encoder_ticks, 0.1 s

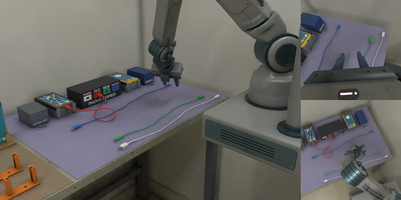R joints -48 38 -32 130 120 -24 145, 479 2 95, 30 -57 -76, -90 -43 -3, 40. Torso joints 545. Camera -340 937 537, 65 -65 -38, -71 -70 -2
1498,2482,1679,3530,3408,1776,3696,40,545

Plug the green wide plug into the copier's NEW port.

1550,2481,1659,3561,3429,1786,3709,40,545
